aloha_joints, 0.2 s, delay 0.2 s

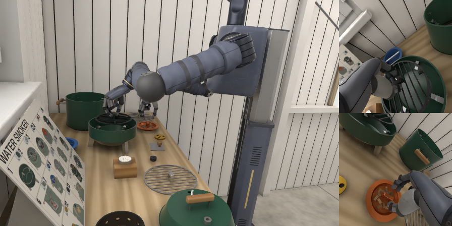R joints -1 38 -27 128 18 -71 25, 410 -174 816, 0 0 -100, 95 31 0, 35, tips 15 22 124, 23 72 126, 7 72 125, -10 40 66, -21 39 60. L joints 65 29 -82 108 31 -97 96, 532 90 903, 0 0 -100, -93 -37 0, 7, tips 15 -35 124, 24 -56 126, 6 -57 125, -10 -43 56, -22 -42 51. Torso joints 716. Base. Camera 255 1116 1251, 3 -95 -30, -99 -6 8
[1.138, 0.499, -1.436, 1.886, 0.545, -1.698, 1.676, 0.07, 0.015, -0.035, 0.124, 0.024, -0.056, 0.126, 0.006, -0.057, 0.125, -0.010, -0.043, 0.056, -0.022, -0.042, 0.051, -0.012, 0.655, -0.476, 2.226, 0.318, -1.239, 0.442, 0.36, 0.015, 0.022, 0.124, 0.023, 0.072, 0.126, 0.007, 0.072, 0.125, -0.010, 0.040, 0.066, -0.021, 0.039, 0.060, 0.716, 0.000, 0.000, 0.000]

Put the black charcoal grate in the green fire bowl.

[1.082, 0.475, -1.485, 1.817, 0.465, -1.623, 1.704, 0.00, 0.017, -0.054, 0.117, 0.022, -0.046, 0.122, 0.006, -0.049, 0.121, -0.010, -0.042, 0.056, -0.022, -0.041, 0.052, -0.013, 0.656, -0.475, 2.224, 0.318, -1.235, 0.441, 0.36, 0.015, 0.022, 0.125, 0.023, 0.072, 0.126, 0.007, 0.072, 0.125, -0.010, 0.040, 0.066, -0.021, 0.039, 0.060, 0.717, 0.000, 0.000, 0.000]
